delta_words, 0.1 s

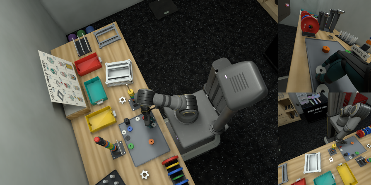R -140 1504 363, 38 91 -14, -36 0 -93, 15, tips 14 18 105, 13 55 105, 5 37 55. Base. Camera 2268, -15 92 37, 99 16 0

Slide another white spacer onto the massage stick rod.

R left 1 up 46 away 5 cw 1 close 15t499505499i500496499m500501500 B500500500
